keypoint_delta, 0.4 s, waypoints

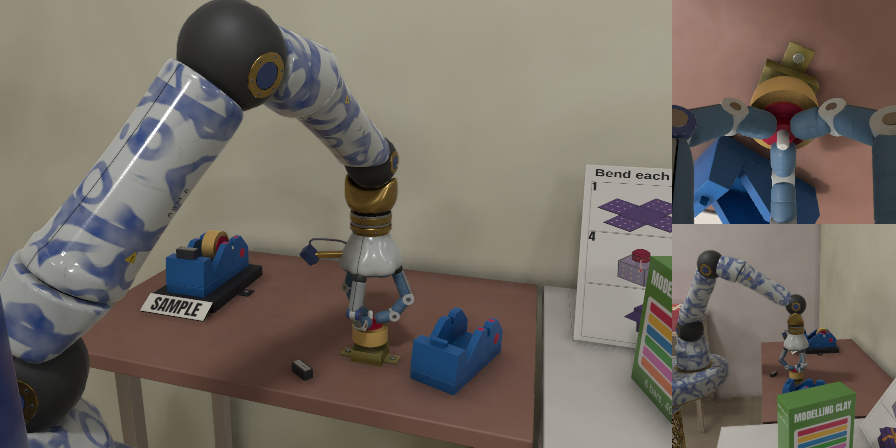R 50 395 788, 1 100 0, 45 -1 89, 12, tips 0 -15 130, 12 7 130, -12 6 130. Base. Camera 449, 0 29 96, 100 0 0

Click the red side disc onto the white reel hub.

R500493501505500511495500489t500504499i494496498m506497497 B500500500
